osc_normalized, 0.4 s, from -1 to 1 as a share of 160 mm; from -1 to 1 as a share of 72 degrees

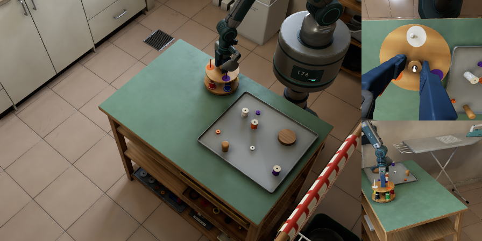R 282 -397 932, 0 1 -100, 69 72 1, 36. Base. Camera 1568 -211 2331, -55 -18 -81, -26 96 -4

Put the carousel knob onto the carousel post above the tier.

[0.007, 0.006, 0.294, 0.000, 0.000, 0.000, 0.19, 0.000, 0.000, 0.000]
